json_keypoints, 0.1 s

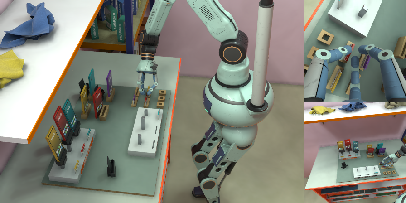R 383 6 80, 14 61 -78, 97 -23 0, 17, tips 0 -16 146, 14 8 147, -14 8 146. Base. Camera 514 1472 1231, -9 -77 -63, -99 11 0
{"arm": {"points": [366.0, -67.3, 173.6, 364.9, 10.1, 80.1, 400.7, 1.7, 80.0], "thumb": [0.0, -16.4, 146.3], "index": [14.1, 8.1, 146.6], "middle": [-14.5, 7.9, 146.4]}, "base": [0.0, 0.0, 0.000]}

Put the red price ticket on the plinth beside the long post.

{"arm": {"points": [366.4, -67.0, 170.2, 365.4, 10.3, 76.5, 401.2, 1.9, 76.5], "thumb": [0.0, -16.5, 146.7], "index": [14.1, 7.9, 146.6], "middle": [-14.6, 7.9, 146.3]}, "base": [0.1, 0.0, 0.000]}
